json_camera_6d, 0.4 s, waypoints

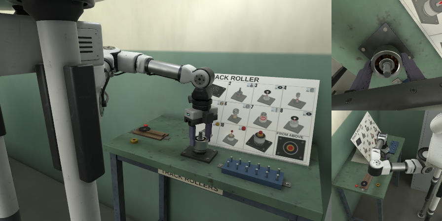R 123 106 796, 0 96 29, 86 -15 49, 58. Base. Camera 387, 0 -96 -29
{"arm": {"position": [0.123, 0.106, 0.796], "rotation": [-0.512, -0.249, 0.822, 0.859, -0.154, 0.488], "gripper": 0.058}, "base": [0.000, 0.000, 0.000]}

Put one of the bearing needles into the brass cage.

{"arm": {"position": [0.123, 0.106, 0.796], "rotation": [-0.512, -0.249, 0.822, 0.859, -0.156, 0.488], "gripper": 0.070}, "base": [0.000, 0.000, 0.000]}
